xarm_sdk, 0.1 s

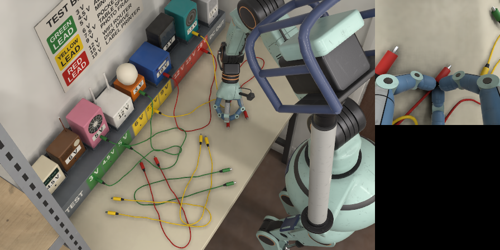R 347 -31 7, -24 52 -82, 62 73 28, 6, tips 0 -11 132, 10 6 131, -8 6 133. Base. Camera -163 806 1541, 34 -41 -84, -83 -55 -7
arm.set_servo_cartesian([347.4, -30.6, 7.0, 161.2, -29.8, 149.2])
arm.set_gripper_position(34)
arm.move_thumb(0.0, -11.4, 132.4)
arm.move_index(10.0, 5.8, 130.9)
arm.move_middle(-7.8, 5.6, 132.7)
base.move(0.0, 0.0, 0.0)

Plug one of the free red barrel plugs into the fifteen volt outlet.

arm.set_servo_cartesian([347.3, -29.6, 19.0, 161.1, -29.8, 149.3])
arm.set_gripper_position(0)
arm.move_thumb(0.0, -8.1, 130.4)
arm.move_index(7.1, 4.4, 129.5)
arm.move_middle(-2.8, 1.6, 128.7)
base.move(0.1, -0.1, 0.0)
